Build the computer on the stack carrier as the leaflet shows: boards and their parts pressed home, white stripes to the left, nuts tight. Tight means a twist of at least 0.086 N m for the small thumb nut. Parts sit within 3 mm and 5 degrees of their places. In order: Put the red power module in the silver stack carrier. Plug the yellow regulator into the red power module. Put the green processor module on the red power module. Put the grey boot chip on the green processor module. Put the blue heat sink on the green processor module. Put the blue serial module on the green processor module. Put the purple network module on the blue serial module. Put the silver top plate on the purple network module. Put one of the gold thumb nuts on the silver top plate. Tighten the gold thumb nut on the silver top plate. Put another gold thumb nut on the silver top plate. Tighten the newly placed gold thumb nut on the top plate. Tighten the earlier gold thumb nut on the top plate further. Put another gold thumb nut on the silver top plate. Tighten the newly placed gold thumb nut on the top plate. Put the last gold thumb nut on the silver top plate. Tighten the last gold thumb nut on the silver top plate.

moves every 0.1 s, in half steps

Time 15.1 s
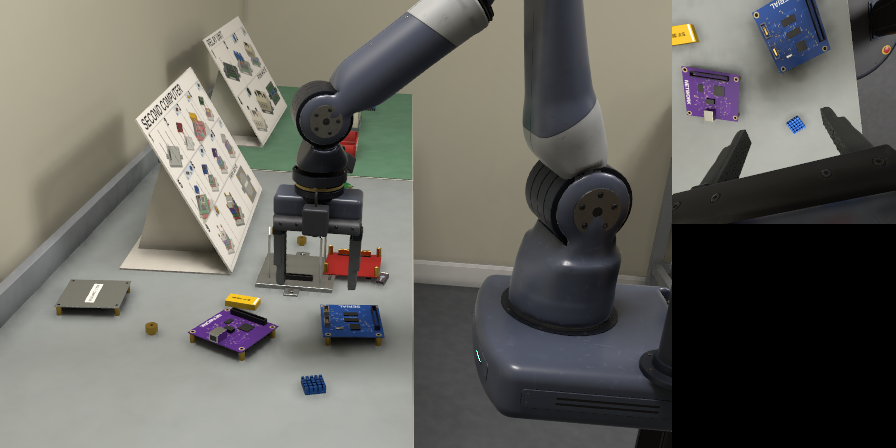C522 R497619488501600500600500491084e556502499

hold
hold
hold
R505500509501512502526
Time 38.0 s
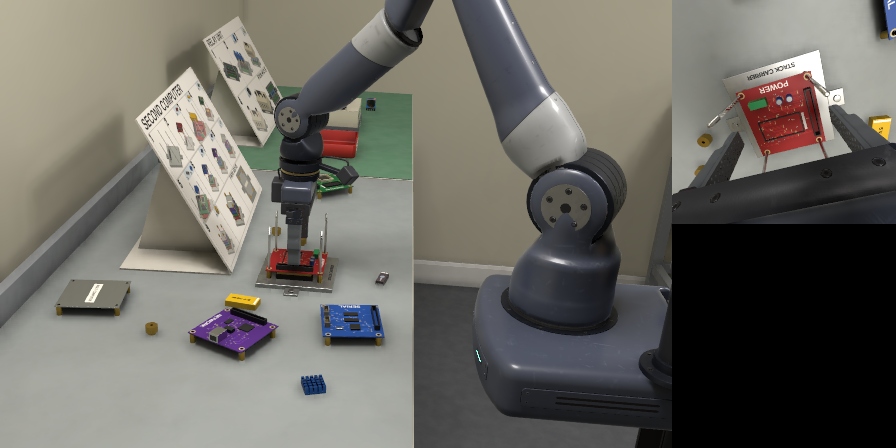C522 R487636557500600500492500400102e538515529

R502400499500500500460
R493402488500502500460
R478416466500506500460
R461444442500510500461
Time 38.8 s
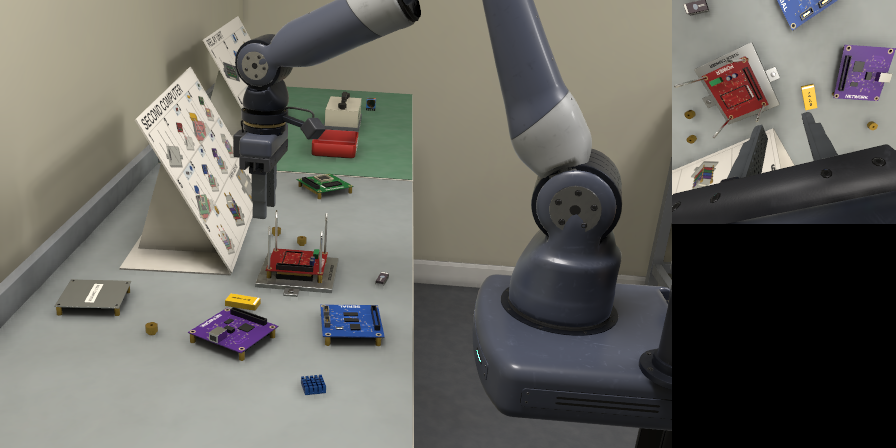C522 R473614536500600501480501402043e541510516

R462562443500510500500
R477582465
R490586485498502501500
R500572497
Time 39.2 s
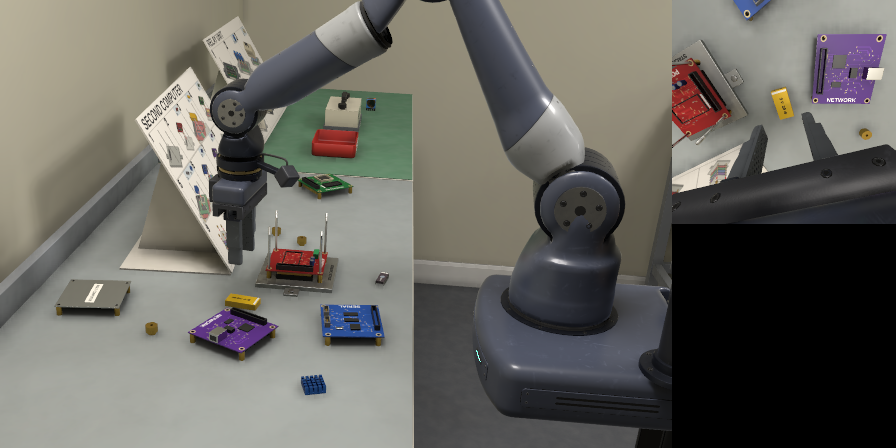C522 R467630527501600501476501403043e529517515

R504550502
R503524503
hold
hold
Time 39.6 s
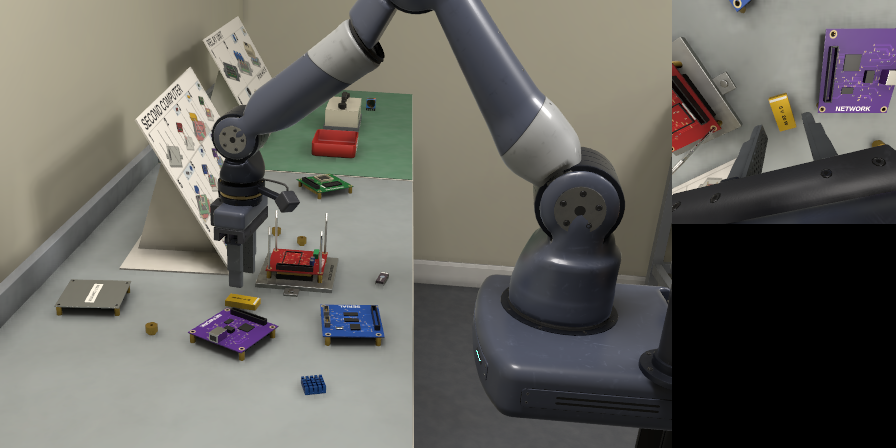C522 R467638527500600500476500403043e526520516

R502498499
hold
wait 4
R503498503
hold
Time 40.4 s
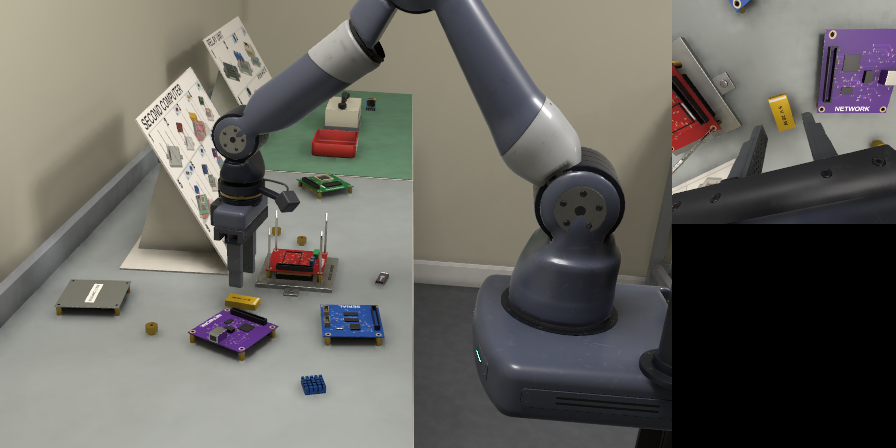C522 R467638527500600500476500403043e526520516

hold
hold
R502508499
R503520500
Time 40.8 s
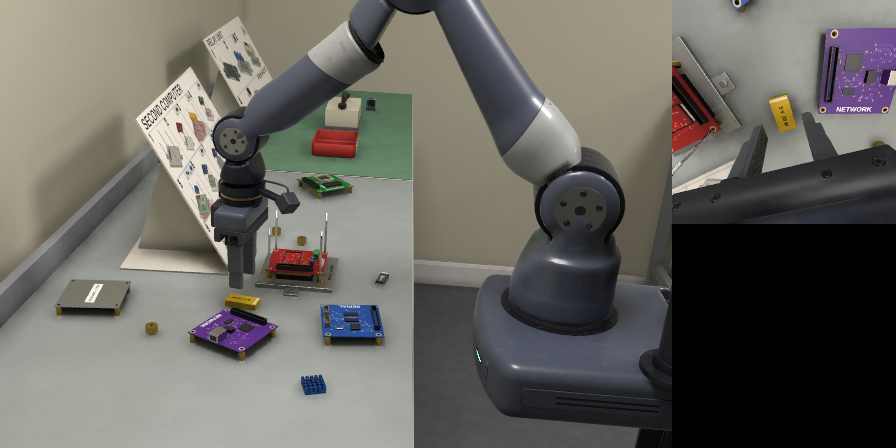C522 R467639527500600500476500403043e526520516

R501536502
R501544502
R501538502
R503526500
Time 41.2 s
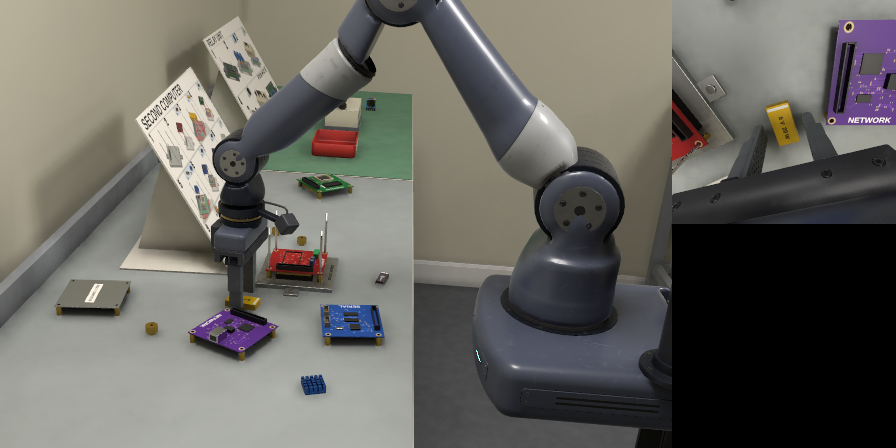C522 R467647528500600500476500403043e521524517

R503512500
hold
hold
R500500500500500500471
hold
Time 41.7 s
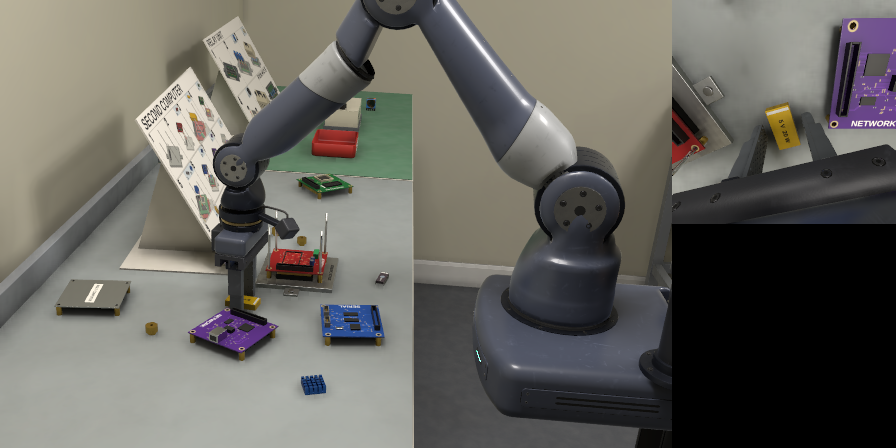C522 R467648528500600500476500403038e520525517

hold
R503498500
hold
hold
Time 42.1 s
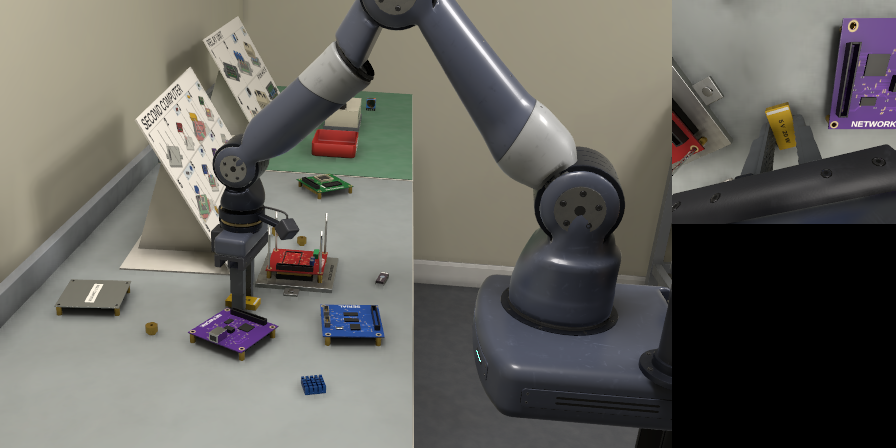C522 R467648527501600500476500403024e520525517

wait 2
R501484502
R501468502
R503442500
R504418502500504500500
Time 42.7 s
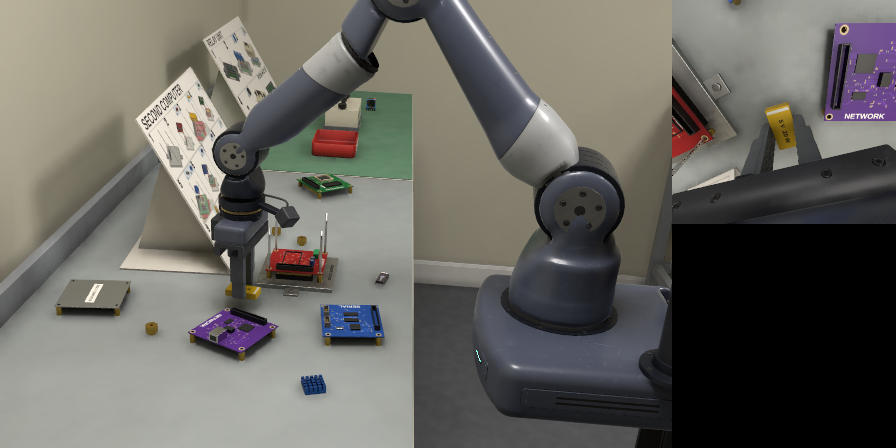C522 R467642528500600500476500403024e524522516

R511404517500522500500
R522406537500546500500
R532424556500572500500
R543444570500590500500
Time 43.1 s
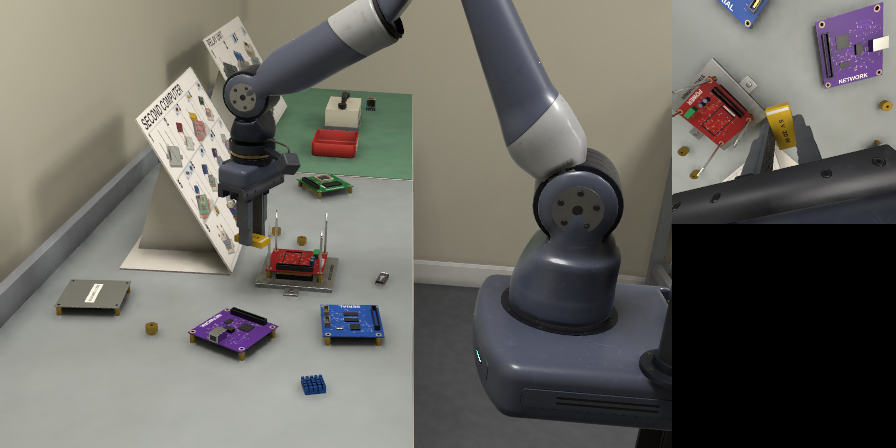C522 R471622535500600500445500417024e536513517

R546454576500596500500
R546460576500598500500
R547472578502600499500
R543494570502592499500
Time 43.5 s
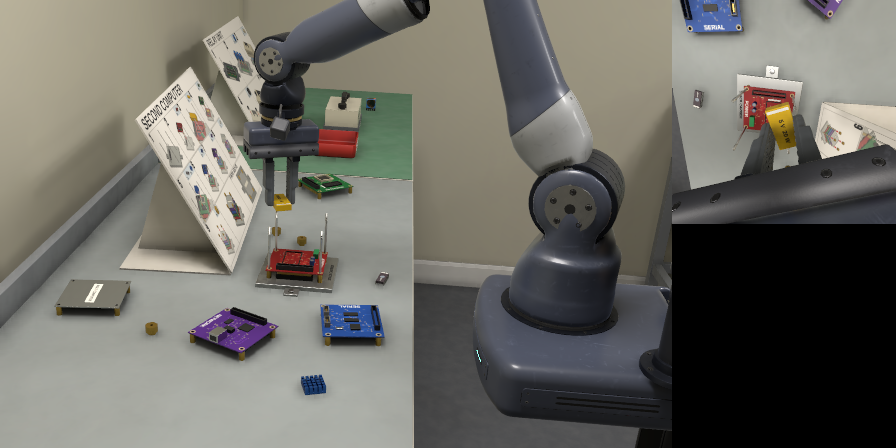C522 R481614552500600500403500477024e545509522

R529542549500564500500
R514586524500530500500
R503598507502510499500
R501590502
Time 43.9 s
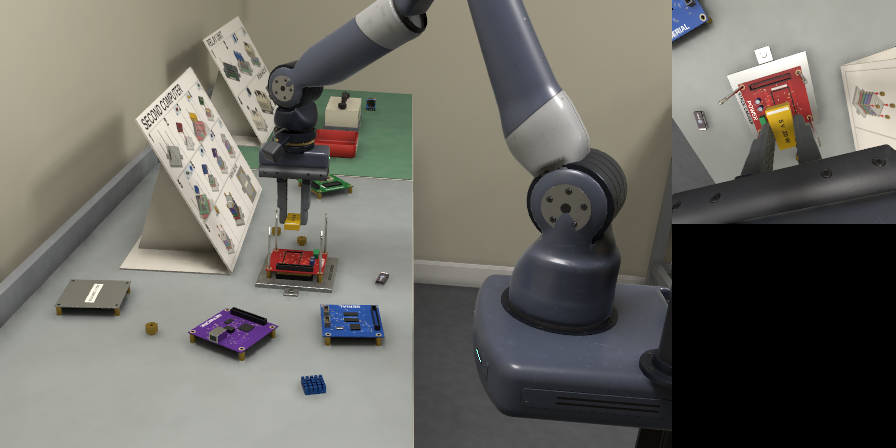C522 R485629559501600500400501508024e539514529

R502564499501500502500
R502538499
R502516499
hold
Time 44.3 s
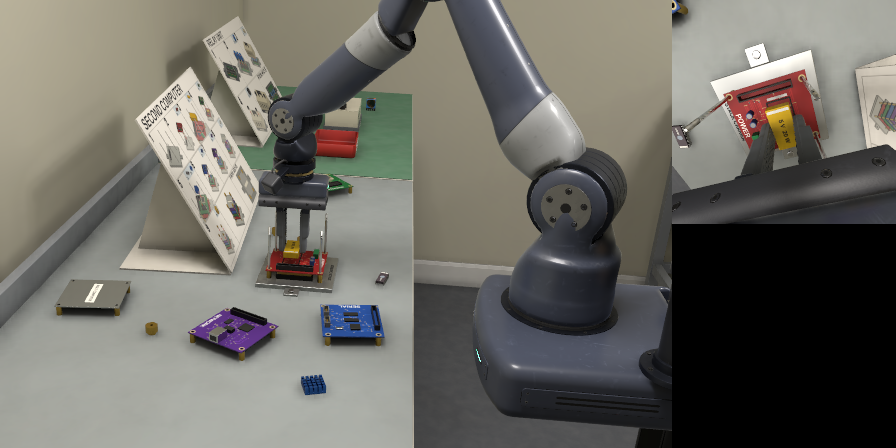C522 R485639559500600500400500508024e534518531

hold
R500502500
R499508498
R500510497
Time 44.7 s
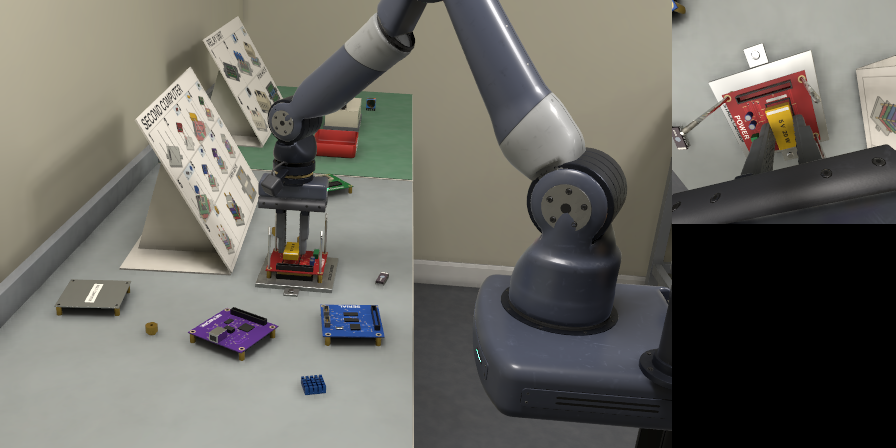C522 R485640559500600500400500508024e534519532

R502510499
R503514500
R501518502
R502520499
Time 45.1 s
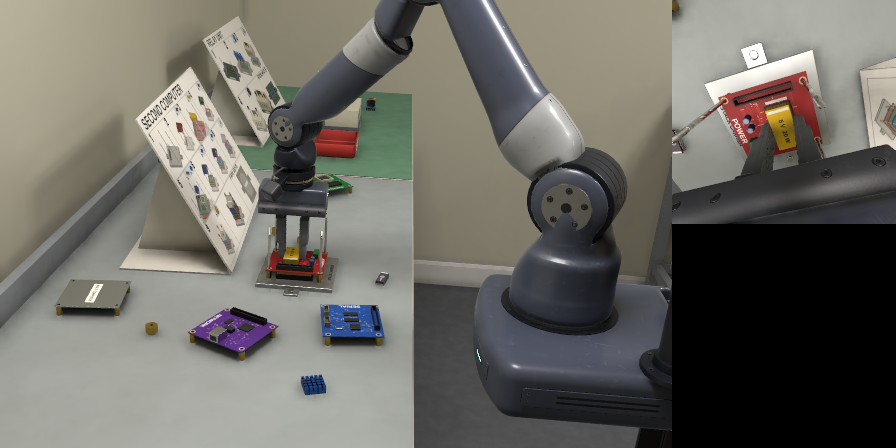C522 R485642559500600501400500508024e533520532

R502528499
hold
hold
R502516499
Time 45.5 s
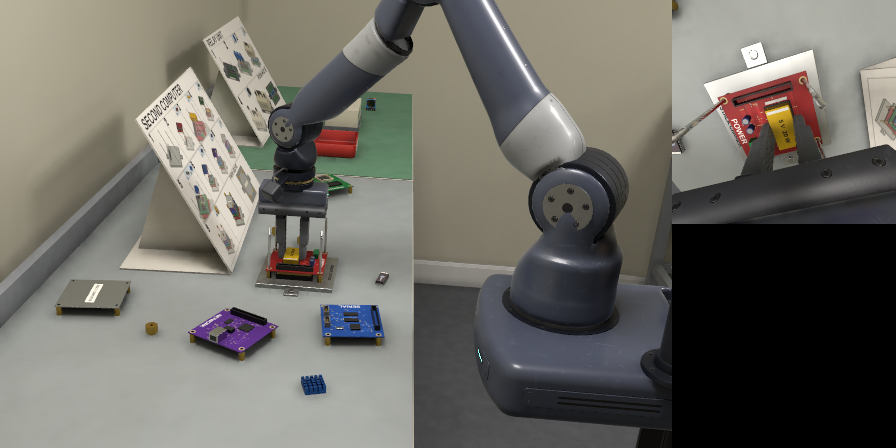C522 R485642559500600501400500508024e532520533

R502506499
R503500500
R503496500
hold
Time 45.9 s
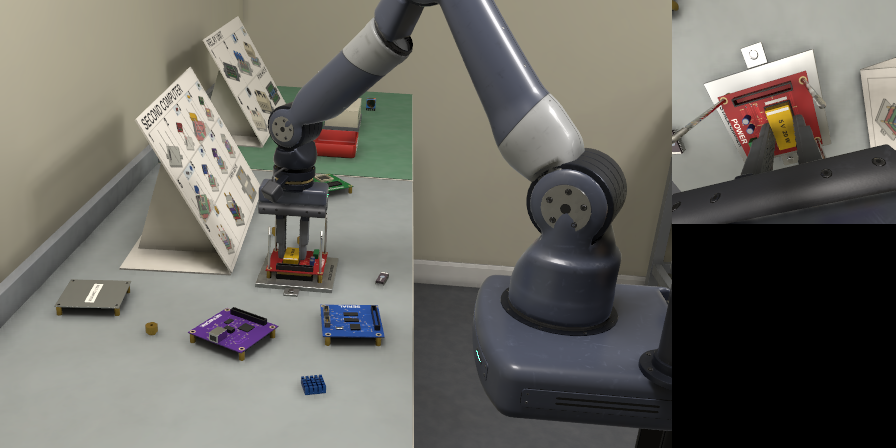C522 R485642559500600500400500508024e533520532

hold
R502498499
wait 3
R503498500500500500514
hold
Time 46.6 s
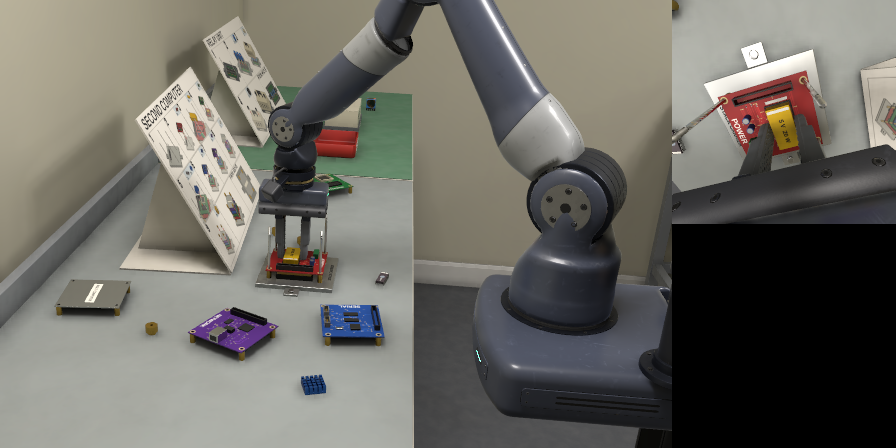C522 R485642559500600500400500508032e533520532

hold
hold
R500494500
R500482500
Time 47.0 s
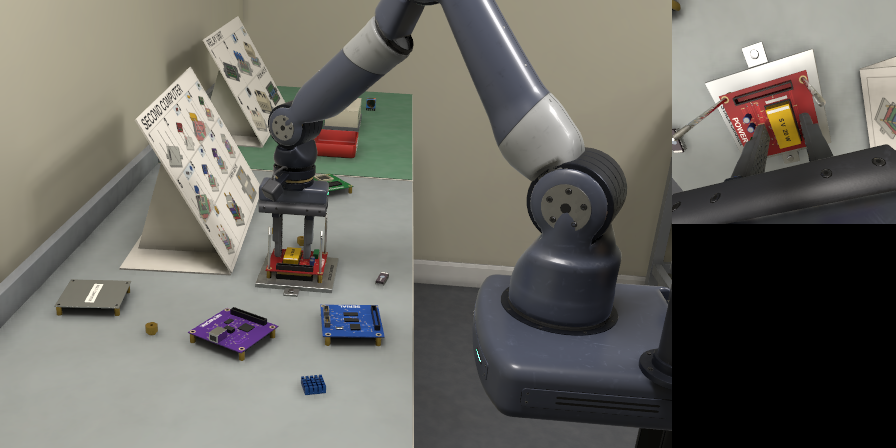C522 R485641559500600500400500508038e533519532

R500462500
R502436499
R502418499
R501412502
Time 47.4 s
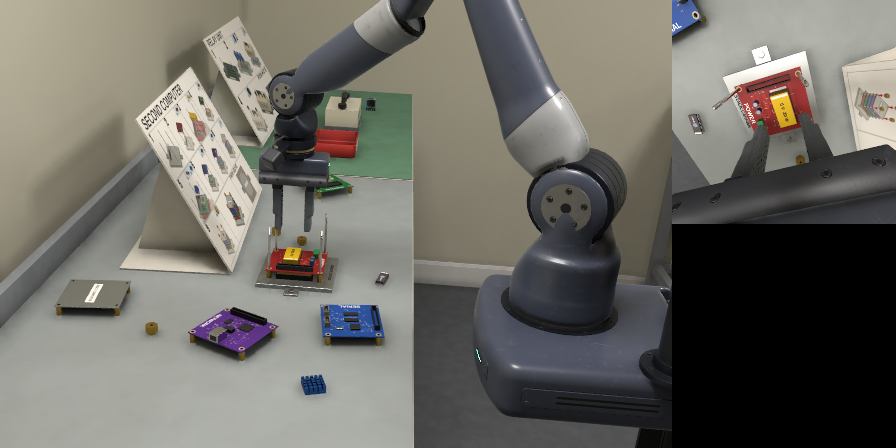C522 R485627559500600501400500508038e539514528

R501422502
R502446499
R502470499
R500486500
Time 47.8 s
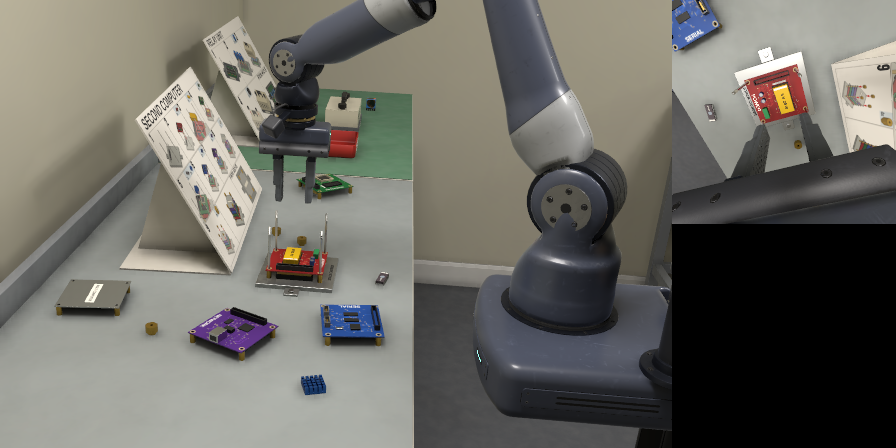C522 R485616559500600501400500508038e545510525

hold
hold
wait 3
B500498500
B502491500
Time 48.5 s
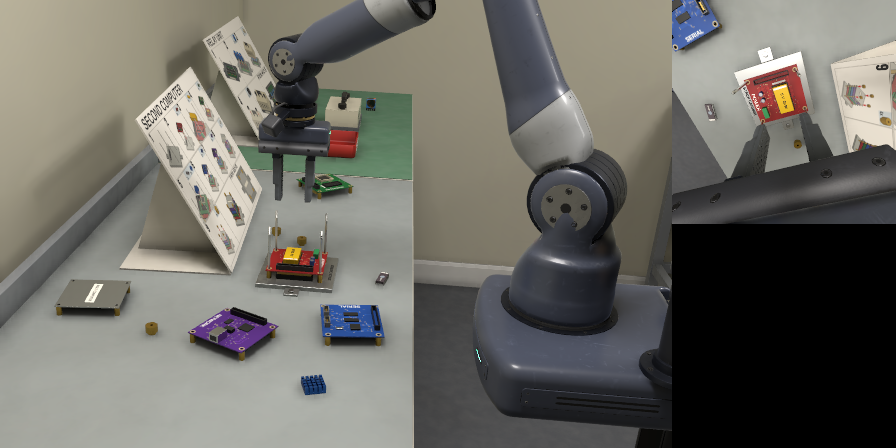C522 R485616559500600501400500508038e545510525

B504480500
B507468501
B509458501
B510449500
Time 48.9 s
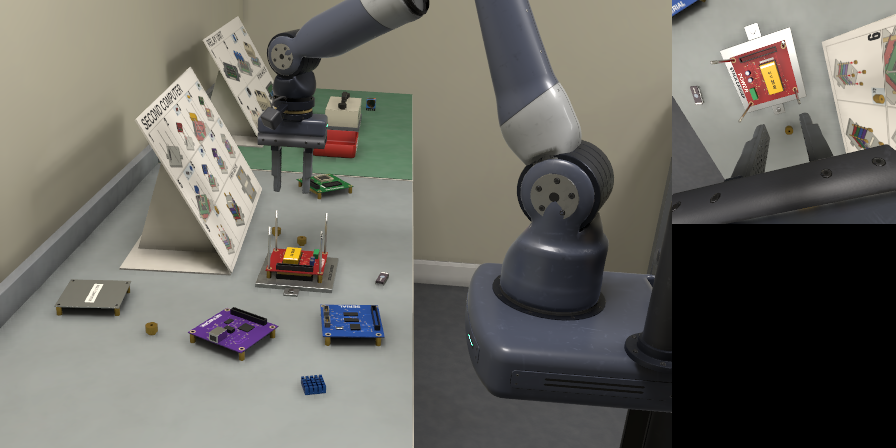C522 R483616572500600501400500508038e544510538

B511443500
R503500503 B513440501
B513438501
B513438501
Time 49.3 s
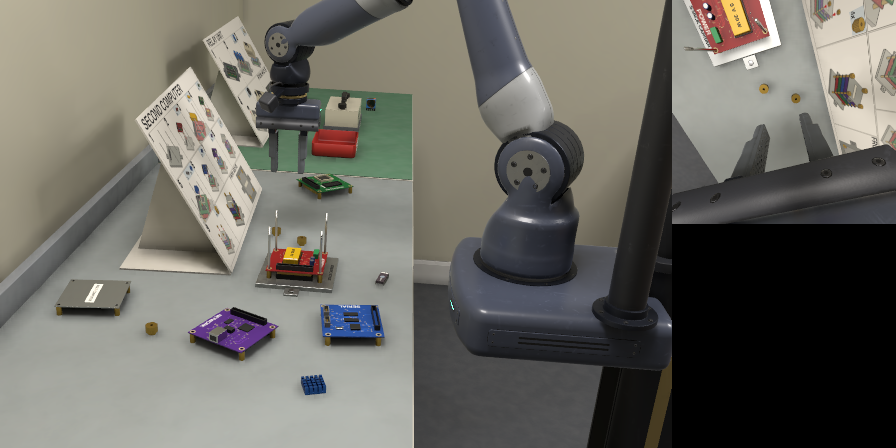C522 R480616598500600501400500508038e541510565

B512441501
B511447500
B509456500
B507465500
